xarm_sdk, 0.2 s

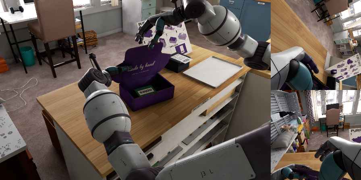R 739 5 294, 12 61 -79, 98 -22 -2, 80, tips 21 8 153, 30 108 155, 6 108 155. L 797 76 154, -13 -99 -4, -77 7 63, 34, tips 21 -30 153, 30 -84 154, 6 -85 154. Base. Camera 105 647 652, 61 -56 -57, -68 -74 0
right.set_servo_cartesian([738.8, 5.3, 294.1, -178.3, -38.1, 76.5])
right.set_gripper_position(571)
right.move_thumb(21.4, 7.7, 153.5)
right.move_index(30.1, 108.1, 154.6)
right.move_middle(5.7, 108.0, 154.7)
left.set_servo_cartesian([796.6, 76.5, 154.2, 93.5, -51.0, -10.0])
left.set_gripper_position(242)
left.move_thumb(21.2, -30.4, 153.0)
left.move_index(29.8, -84.2, 154.5)
left.move_middle(6.1, -85.0, 154.4)
base.move(0.0, 0.0, 0.0)

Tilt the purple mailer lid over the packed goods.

right.set_servo_cartesian([746.1, 51.6, 292.1, -178.5, -38.1, 76.6])
right.set_gripper_position(570)
right.move_thumb(21.5, 7.6, 153.5)
right.move_index(30.1, 108.4, 154.6)
right.move_middle(5.8, 108.1, 154.7)
left.set_servo_cartesian([797.2, 77.2, 148.0, 93.8, -45.1, -10.1])
left.set_gripper_position(313)
left.move_thumb(21.2, -24.4, 153.0)
left.move_index(29.8, -90.2, 154.5)
left.move_middle(6.1, -92.0, 154.4)
base.move(-0.2, -0.1, 0.0)
